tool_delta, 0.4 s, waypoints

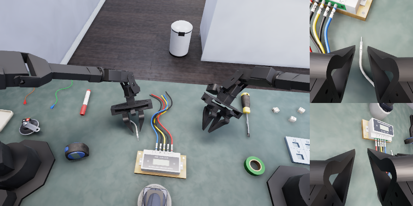R 184 530 288, -47 73 -50, -86 -50 9, 24. L -69 597 319, 14 82 -55, -98 4 -19, 24. Camera 627, 1 80 60, 100 -1 0

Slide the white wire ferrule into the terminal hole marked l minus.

R500499500500500500500 L499500502500500500495
